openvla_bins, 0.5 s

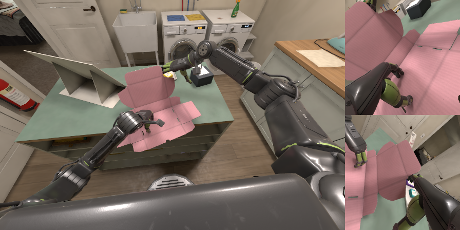R 17 -193 636, -9 43 90, -97 -26 3, 96, tips 15 -36 106, 20 129 108, 4 130 108, -12 131 105, -31 125 83. L -122 53 617, 2 57 82, -5 82 -57, 63, tips 18 -10 125, 23 -90 125, 4 -87 124, -10 -40 63, -21 -39 57. Base. Head -6 55. Camera 1403, 0 -57 -82

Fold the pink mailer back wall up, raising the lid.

127 132 115 127 126 127 255 128 128 128 128 129 127 128 128 128 128 128 128 128 128 128 128 128 128 128 128 128 179 128 128 128 128 128 128 128 128 128 128 128 128 128 128 128 128 128 128 128 128
